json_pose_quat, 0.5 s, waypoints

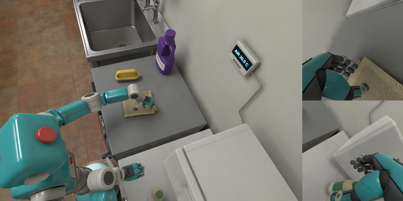R 313 -106 242, 9 0 -100, 100 0 9, 52, tips 10 -1 82, 14 62 83, 2 62 83, -8 62 81, -19 62 71. L 494 204 57, 0 0 -100, -94 34 0, 27, tips 10 -12 82, 14 -49 83, 3 -49 82, -8 -49 80, -19 -51 72. Camera 301 -180 906, 23 43 -87, 94 -34 8
{"right": {"position": [0.313, -0.106, 0.242], "rotation": [0.030, 0.708, 0.705, 0.031], "gripper": 0.052, "thumb": [0.010, -0.001, 0.082], "index": [0.014, 0.062, 0.083], "middle": [0.002, 0.062, 0.083], "ring": [-0.008, 0.062, 0.081], "little": [-0.019, 0.062, 0.071]}, "left": {"position": [0.494, 0.204, 0.057], "rotation": [0.001, 0.573, -0.819, 0.001], "gripper": 0.027, "thumb": [0.010, -0.012, 0.082], "index": [0.014, -0.049, 0.083], "middle": [0.003, -0.049, 0.082], "ring": [-0.008, -0.049, 0.080], "little": [-0.019, -0.051, 0.072]}}

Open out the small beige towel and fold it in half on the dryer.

{"right": {"position": [0.313, -0.107, 0.242], "rotation": [0.030, 0.708, 0.705, 0.030]}, "left": {"position": [0.497, 0.205, 0.025], "rotation": [0.002, 0.568, -0.823, 0.000], "middle": [0.003, -0.050, 0.083]}}
